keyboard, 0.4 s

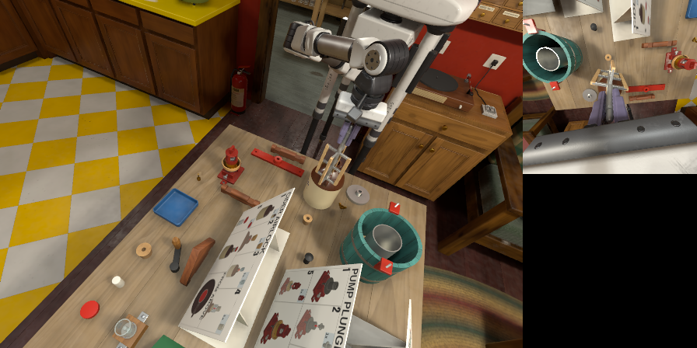R 276 438 500, 1 100 0, -95 0 33, 11. Base. Camera 1613, 9 77 63, 99 -11 0

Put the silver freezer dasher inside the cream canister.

> d71 f7 s58 q7 x11
